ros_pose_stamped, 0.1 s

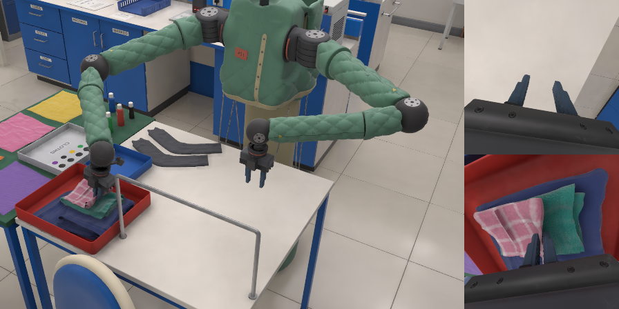R 894 -228 70, 0 -22 -98, 0 98 -22, 8. L 631 278 171, 0 0 -100, 0 100 0, 44. Base. Camera 1940 863 1242, -74 -38 -56, -48 87 4
right_pose: {position: {x: 0.8938, y: -0.2277, z: 0.0696}, orientation: {x: -0.002, y: -0.994, z: 0.111, w: 0.000}}
right_gripper: {position: 0.0076}
left_pose: {position: {x: 0.6311, y: 0.2783, z: 0.1706}, orientation: {x: -0.002, y: -1.000, z: 0.001, w: 0.002}}
left_gripper: {position: 0.0438}
base: {forward: 0.0000, left: 0.0000, turn_left: 0.000}

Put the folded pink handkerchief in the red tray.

right_pose: {position: {x: 0.8942, y: -0.2256, z: 0.0702}, orientation: {x: -0.003, y: -0.998, z: 0.064, w: -0.002}}
right_gripper: {position: 0.0309}
left_pose: {position: {x: 0.6314, y: 0.2786, z: 0.1703}, orientation: {x: -0.002, y: -1.000, z: 0.001, w: 0.002}}
